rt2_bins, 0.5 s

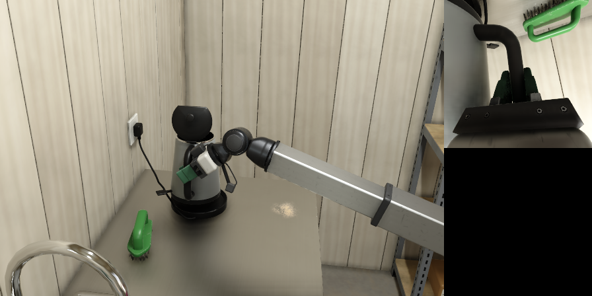R 1071 -223 174, 80 5 -59, -1 100 8, 24. Camera 806 889 790, 13 -90 -42, -99 -15 1

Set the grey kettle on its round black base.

0 128 128 128 123 127 128 255
